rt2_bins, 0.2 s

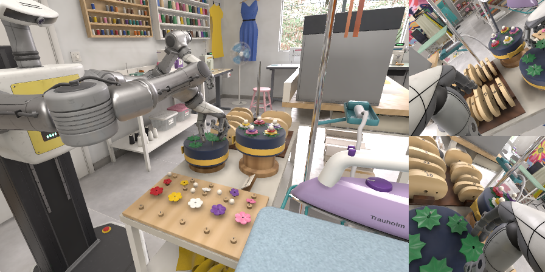R 570 226 139, 0 0 -100, 76 65 0, 46, tips 13 18 134, 26 81 135, 7 80 135, -11 47 60. L 402 502 270, 0 0 -100, -100 0 0, 104, tips 9 10 133, 25 -112 135, 6 -113 135, -11 -113 131. Base. Camera 831 -468 452, -36 85 -38, 93 37 -5

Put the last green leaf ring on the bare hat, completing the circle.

0 128 128 124 128 128 128 180 128 128 128 128 128 128 128 128 128 128 128 128 128 128 128 128 128 128 0 128 128 128 128 128 128 128 128 128 128 128 128 128 128 128
